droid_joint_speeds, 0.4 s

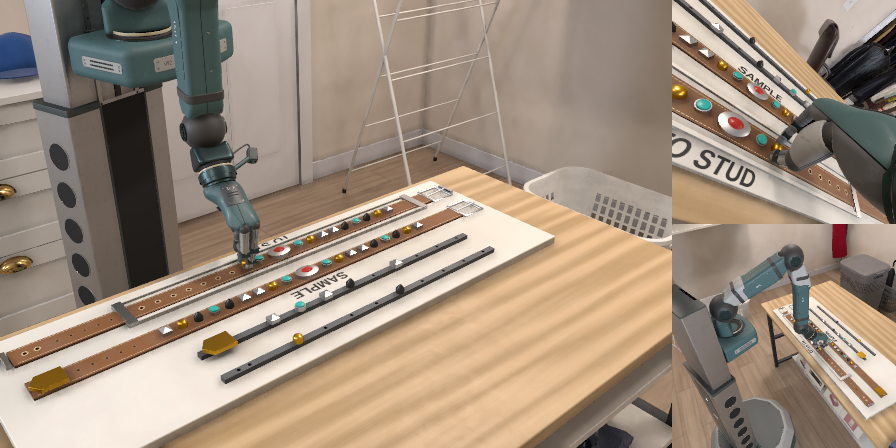R joints 27 57 125 -40 0, 465 -192 757, 1 -1 -100, 89 -45 2, 4, tips 15 33 125, 16 60 126, 6 44 68. Torso joints 682. Base. Camera 1165 -978 1382, -48 74 -47, 84 55 0

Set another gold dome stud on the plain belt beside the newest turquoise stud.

[0.00, 0.01, -0.01, 0.00, 0.00, 0.97, -0.002, -0.013, 0.003, -0.002, 0.010, 0.004, 0.000, 0.000, 0.000, 0.000, 0.000, 0.000, 0.000]
